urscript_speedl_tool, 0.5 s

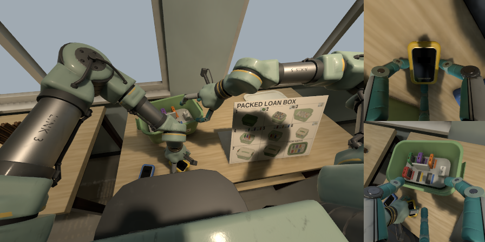R 49 353 383, -50 79 37, 86 50 11, 92, tips 0 -54 147, 47 27 147, -47 27 146. L -26 578 242, 0 100 0, -11 0 -99, 63, tips 0 40 146, 35 -21 146, -32 -19 146. Base. Head -9 49. Camera 1394, 0 76 66, 100 0 0

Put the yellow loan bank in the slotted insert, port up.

speedl(in_tool([-0.029, -0.097, -0.063, 0.10, -0.49, 0.01]), a=5) # right
rq_move(158) # right
set_thumb([0.000, 0.042, 0.000]) # right
set_index([-0.033, -0.021, 0.000]) # right
set_middle([0.035, -0.021, 0.000]) # right
speedl(in_tool([-0.010, -0.010, -0.125, 0.02, 0.15, -0.13]), a=5) # left
rq_move(168) # left
set_thumb([0.000, 0.000, 0.000]) # left
set_index([0.000, 0.000, 0.000]) # left
set_middle([0.000, 0.000, 0.000]) # left
set_base([0.000, 0.000, 0.000])
set_head([0.00, 0.00])
